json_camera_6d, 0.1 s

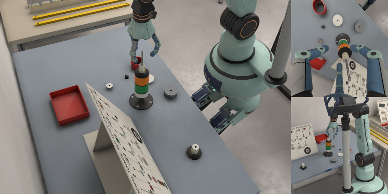R -16 -161 1107, -2 67 74, 53 64 -56, 64, tips 0 -40 146, 35 20 146, -35 20 146. Base. Camera 1712, 2 -67 -74
{"arm": {"position": [-0.016, -0.161, 1.107], "rotation": [0.845, -0.383, 0.372, 0.534, 0.637, -0.556], "gripper": 0.064, "thumb": [0.000, -0.040, 0.146], "index": [0.035, 0.020, 0.146], "middle": [-0.035, 0.020, 0.146]}, "base": [0.000, 0.000, 0.000]}

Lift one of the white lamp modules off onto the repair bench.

{"arm": {"position": [-0.013, -0.140, 1.084], "rotation": [0.845, -0.384, 0.373, 0.535, 0.631, -0.562], "gripper": 0.065, "thumb": [0.000, -0.040, 0.146], "index": [0.036, 0.021, 0.146], "middle": [-0.035, 0.020, 0.146]}, "base": [0.000, 0.000, 0.000]}
